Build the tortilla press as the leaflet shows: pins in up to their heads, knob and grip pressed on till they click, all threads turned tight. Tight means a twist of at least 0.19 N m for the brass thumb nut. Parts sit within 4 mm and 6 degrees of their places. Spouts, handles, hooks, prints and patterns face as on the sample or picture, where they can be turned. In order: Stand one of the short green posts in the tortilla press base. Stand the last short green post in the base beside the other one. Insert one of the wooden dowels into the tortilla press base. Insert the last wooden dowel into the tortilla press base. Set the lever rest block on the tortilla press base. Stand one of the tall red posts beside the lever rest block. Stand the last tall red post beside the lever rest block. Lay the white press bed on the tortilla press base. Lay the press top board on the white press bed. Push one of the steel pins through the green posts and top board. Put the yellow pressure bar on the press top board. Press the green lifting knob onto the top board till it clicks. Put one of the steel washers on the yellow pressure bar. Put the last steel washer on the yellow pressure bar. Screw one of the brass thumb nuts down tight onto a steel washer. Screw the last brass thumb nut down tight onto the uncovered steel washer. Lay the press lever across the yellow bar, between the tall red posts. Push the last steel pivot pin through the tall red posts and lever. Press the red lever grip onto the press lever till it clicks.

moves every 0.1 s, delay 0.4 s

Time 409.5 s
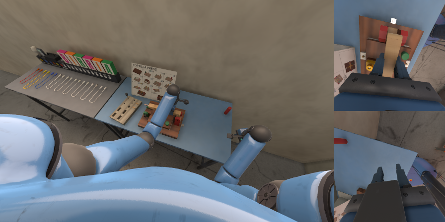C557 R607670304514597519512517402038e556652238 L508676359500600500469500405029e470640292

L501505500
L500505500
L499505500501500500500
L499504500
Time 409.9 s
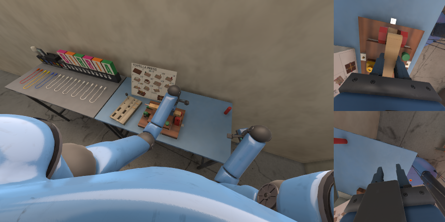C557 R607670304514597519512517402038e556652238 L509678359499600500467500406029e470640292

L500504499
L500505499
L500505500
L500505500
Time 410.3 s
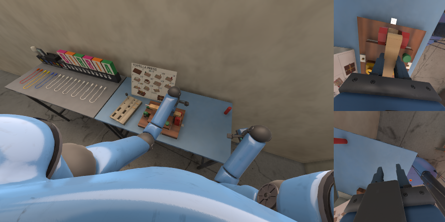C557 R607670304514597519512517402038e556652238 L509680359499600501467500406029e470640292

L500505500
L499505500
L499505500
L500505499
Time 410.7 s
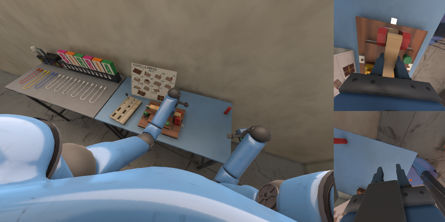C557 R607670304514597519512517402038e556652238 L509683359499600501467501406029e470640291

L500504499
L500504500
L500504501
L500505500
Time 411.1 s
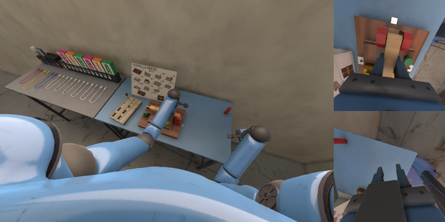C557 R607670304514597519512517402038e556652238 L509685359499600501467501406029e470641291

L500505500
L500504500
L500499500
hold
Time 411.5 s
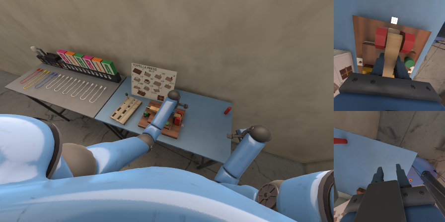C557 R607670304514597519512517402038e556652238 L509688359499600501467501406029e470641291

hold
hold
L499499500
hold
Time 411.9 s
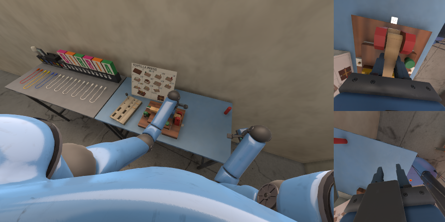C557 R607670304514597519512517402038e556652238 L509688359499600501467501406029e470641291

L500499500500500500513
hold
hold
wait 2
L499500500
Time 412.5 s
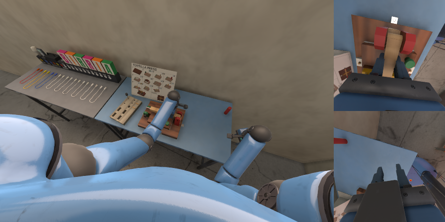C557 R607670304514597519512517402038e556652238 L509688359499600501467500406029e470641291

L499498500
L500484500
L499469500
L488466506503504501500
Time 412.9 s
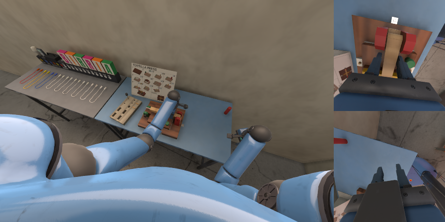C557 R607670304514597519512517402038e556652238 L509688360499600501467501406042e470641291

L475471513506508501497
L464480518505510503500
L456489522503511505500
L453494523502511505500
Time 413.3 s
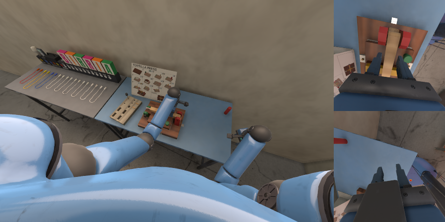C557 R607670304514597519512517402038e556652238 L508679360499600502466501406042e470640291

L453496523502511505500
L454498524503512505500
L454499524504512505500
L455499523504511505500
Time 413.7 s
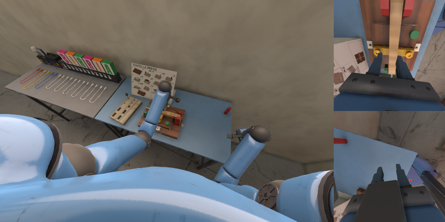C557 R607670304514597519512517402038e556652238 L491672369495599509451505413039e466640294

L455500523504511504500
L454501524504511504500
L454502524504511504500
L455503524504511504500
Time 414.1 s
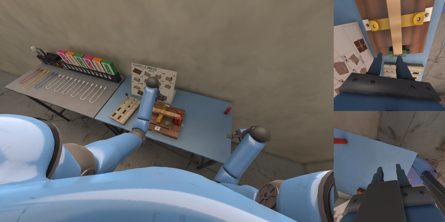C557 R607670304514597519512517402038e556652238 L470671379490598515436505423039e459640297

L455503524505511504500
L455503524505512504500
L456504524504512504500
L457505525504511504500
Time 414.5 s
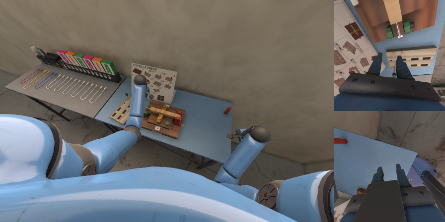C557 R607670304514597519512517402038e556652238 L450672390488597522424505436039e452639300

L457507525504511504500
L457510526505511504500
L460513526505511504500
L469515522504510504500
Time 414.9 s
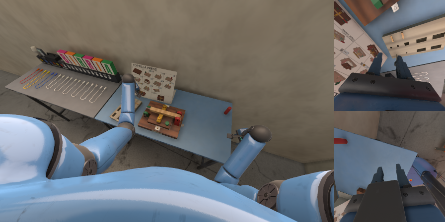C557 R607670304514597519512517402038e556652238 L430674401487594530413504451039e444636305

L480516517503508503500
L491511510
hold
L501500500
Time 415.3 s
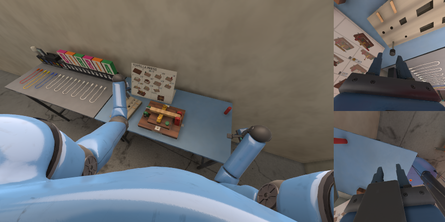C557 R607670304514597519512517402038e556652238 L411679412487591538406501466039e436630311

hold
L501501500501500500500
L501510501503500500500
L500521503504500501500
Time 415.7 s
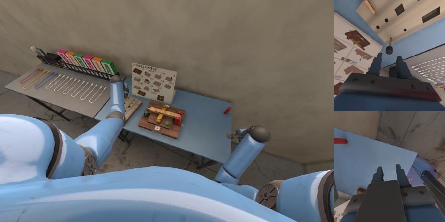C557 R607670304514597519512517402038e556652238 L407683416488591541404500471039e433627314

L499521504503500501500
L499513505
L499506503
hold
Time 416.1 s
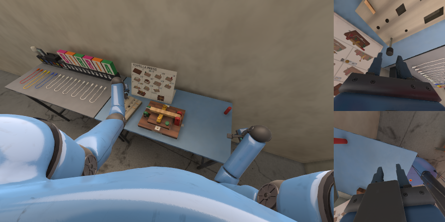C557 R607670304514597519512517402038e556652238 L408686416487589543404500471039e433627314

L500499500
L500499500500500500461
hold
hold
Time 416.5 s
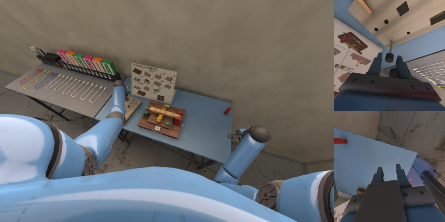C557 R607670304514597519512517402038e556652238 L407691418487588545404500471039e433626315

hold
hold
hold
hold
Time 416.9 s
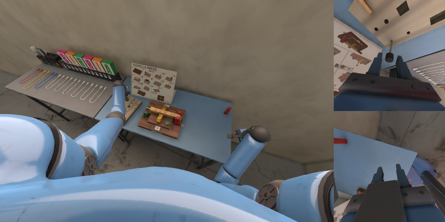C557 R607670304514597519512517402038e556652238 L407691418487588545404500471039e433626315

hold
L500483500
L500469499
L500477499
hold
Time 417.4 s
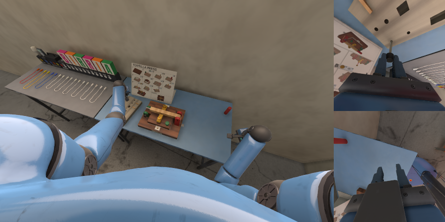C557 R607670304514597519512517402038e556652238 L407691418487588545404500471020e433626315

L500499500
hold
L501499499500501501500
L503494495501505505500
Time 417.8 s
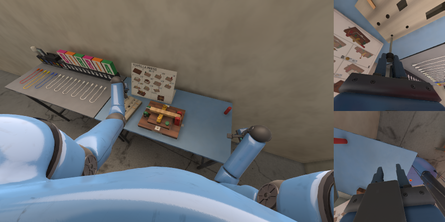C557 R607670304514597519512517402038e556652238 L407683418487588545404500471020e433627314

L505489490502509510500
L508490485502512513500
L511493482502512514500
L513496482502512513500
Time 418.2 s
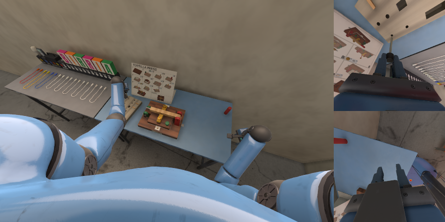C557 R607670304514597519512517402038e556652238 L407682417486588545404499473020e433627313

L513498483502513513500
L513499484502513513500
L514499483502512513500
L515498483502512514500
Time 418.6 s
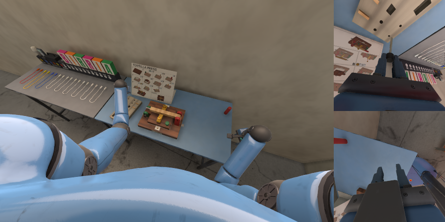C557 R607670304514597519512517402038e556652238 L412678411478583551402480490020e438636304

L516498484502513514500
L516499484502513513500
L516499483502512513500
L517498484502512513500
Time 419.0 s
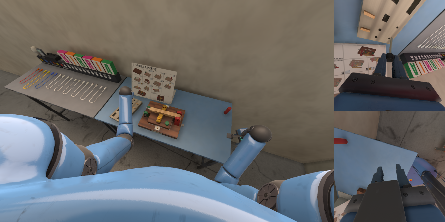C557 R607670304514597519512517402038e556652238 L418678403472576558408461508020e443643292

L518498484502513513500
L518499484502513513500
L518499484502512513500
L519498484502512513500
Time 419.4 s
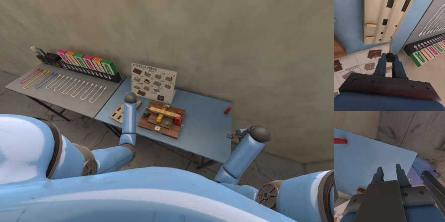C557 R607670304514597519512517402038e556652238 L425677396469568566422442523020e446648279

L519498484502513513500
L519498484502513513500
L520498484503512513500
L520498484503512514500
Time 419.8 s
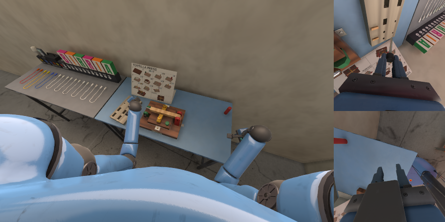C557 R607670304514597519512517402038e556652238 L433677389470560574441427535020e448651267

L520498484502513514500
L521498483502513513500
L522499483502513513500
L522499483502513513500
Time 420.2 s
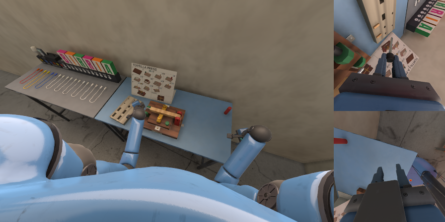C557 R607670304514597519512517402038e556652238 L442676381473551582465416541020e448652256

L521498483502512513500
L522498483502512513500
L522499482502513513500
L522500482502513513500
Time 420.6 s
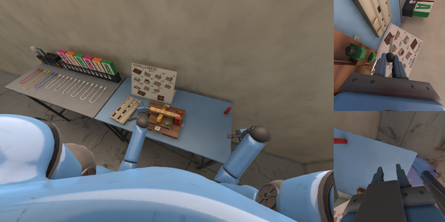C557 R607670304514597519512517402038e556652238 L452675374481544588492410543020e446652246

L523500482502513513500
L523500481502513513500
L523500481502513513500
L523500481502513513500
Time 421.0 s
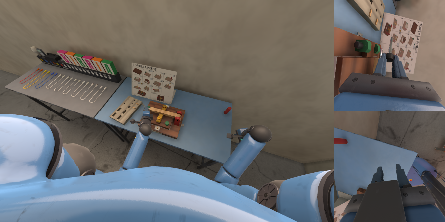C557 R607670304514597519512517402038e556652238 L462675366490538592519410540020e442651237

L524500480502513513500
L524502479502512513500
L523502480502512513500
L523503479502513513500
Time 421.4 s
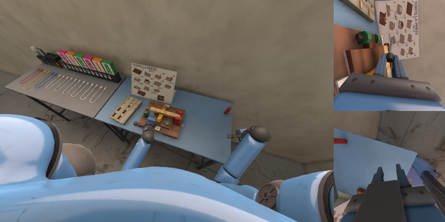C557 R607670304514597519512517402038e556652238 L472675358501534594544416531020e437649231

L523503478502513513500
L523504478502513513500
L523505477502513513500
L523506476502513513500
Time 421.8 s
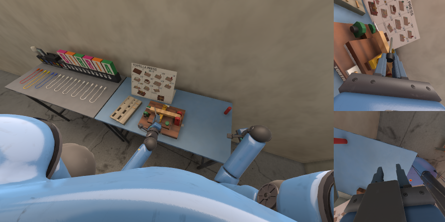C557 R607670304514597519512517402038e556652238 L482675348512533594565426518020e431647228

L523507476502513513500
L523508476502513513500
L522510476502513513500
L522513477502512513500
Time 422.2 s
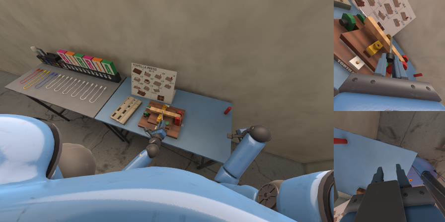C557 R607670304514597519512517402038e556652238 L493678338523533591581441501020e424646228

L522515479502512513500
L519515488501511511500
L514513497501509509500
L508507501
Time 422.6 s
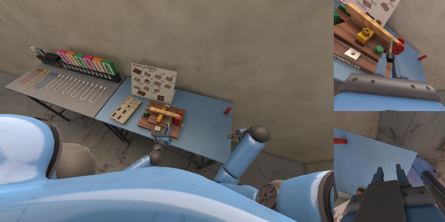C557 R607670304514597519512517402038e556652238 L503682327534536587590459482020e418645232

L503502500500501501500
hold
hold
hold
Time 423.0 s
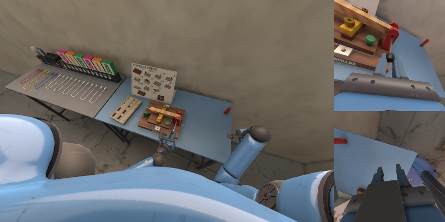C557 R607670304514597519512517402038e556652238 L510688323540540582591474468020e418646236

L500499502499500500500
L501498504
L502498505
L502499506
L502500506
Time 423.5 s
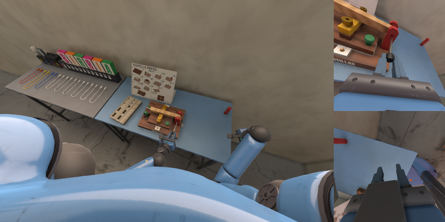C557 R607670304514597519512517402038e556652238 L511688323540540582591474468020e419646237

L502500505
L502500505
L502500506
L502500506
